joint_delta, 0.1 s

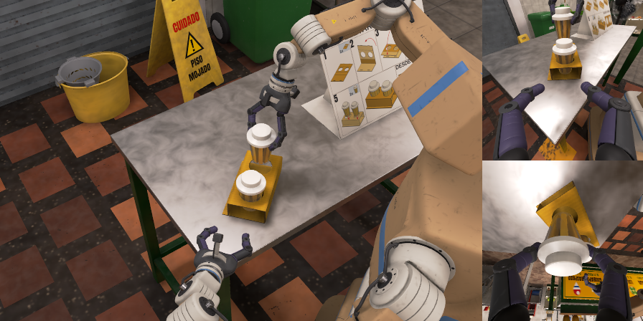R joints 122 24 -118 89 -49 27 6, 484 -127 153, 14 36 -92, -93 37 0, 64, tips 0 -40 146, 0 40 146. L joints 36 41 -21 95 -69 16 128, 436 151 99, 20 -92 -34, -98 -20 -2, 59, tips 0 38 146, 0 -38 146. Torso joints 443. Base. Camera 71 785 1126, 32 -61 -73, -89 -45 -1

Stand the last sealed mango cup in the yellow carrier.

R498496502496503509490486t500511499i500481497 L500500500500500500500501t500500500i500500500 B500500500
